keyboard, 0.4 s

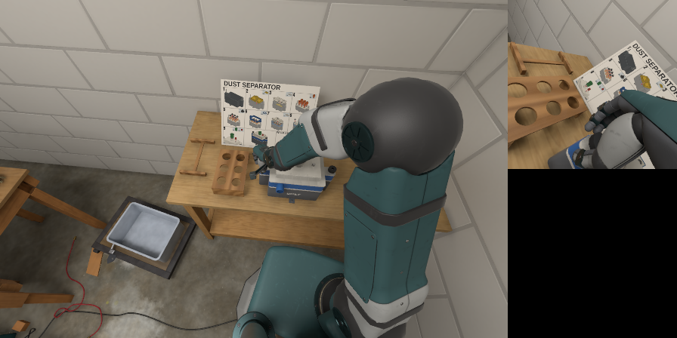R 26 670 427, 0 100 1, -34 -1 94, 33, tips 17 25 124, 21 70 125, 4 77 126. Base. Head 21 58. Camera 826, 0 85 53, 100 0 0

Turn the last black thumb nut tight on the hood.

> d31 w16 e4 x3 thumb -1 -1 0 middle 0 -4 -1
